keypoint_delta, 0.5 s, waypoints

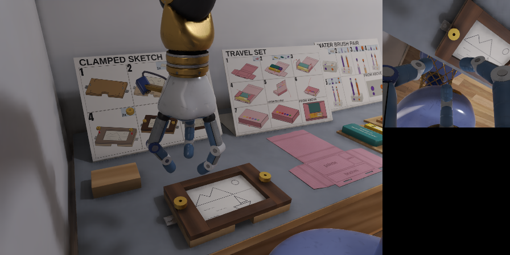R -6 232 356, 0 100 1, 90 0 44, 42, tips 0 -29 146, 25 14 147, -25 15 146. Base. Camera 396, 0 43 90, 100 -1 0

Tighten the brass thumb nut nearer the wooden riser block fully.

done
